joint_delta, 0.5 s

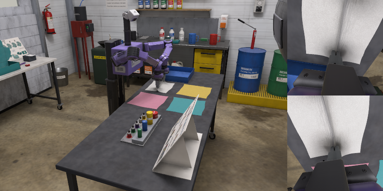R joints 121 35 52 124 -59 -72 5, 388 -112 35, 0 0 -100, 100 4 0, 2. L joints 98 35 74 121 -62 -92 24, 382 68 35, 0 0 -100, -100 -4 0, 2. Torso joints 672. Base. Camera 1065 -1980 817, -37 84 -40, 92 39 -2

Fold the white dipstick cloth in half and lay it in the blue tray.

R588526544501642410485498 L589509543502639435508498 B500500500
